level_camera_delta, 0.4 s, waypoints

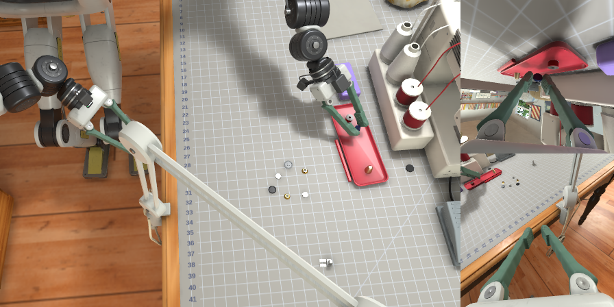R -236 911 476, 73 55 -41, -49 0 -87, 19. L 330 938 540, 57 61 -55, 71 -4 70, 21. Camera 979, 0 90 44, 100 0 0

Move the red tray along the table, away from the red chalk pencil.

R500500500500500500500 L500503500497496504495
